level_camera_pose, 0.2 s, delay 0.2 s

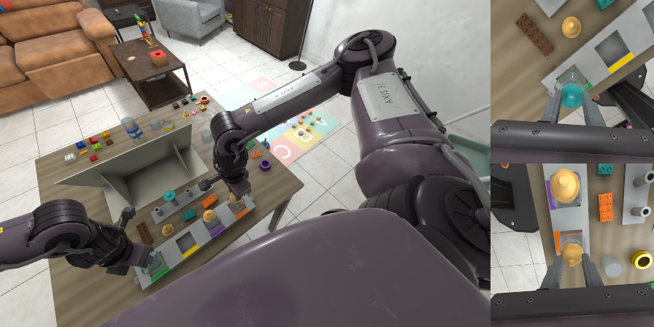R -33 570 269, 0 100 0, -60 0 80, 30. L -295 593 72, 0 100 0, 99 0 -12, 32. Base. Head -28 55. Camera 718, 0 82 57, 100 0 0
R492643317500600500440500580030 L426648268500600500599500488032 B500500500 E500500

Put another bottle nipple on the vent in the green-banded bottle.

R492641317500600500444500583030 L426646268500600499600500491032
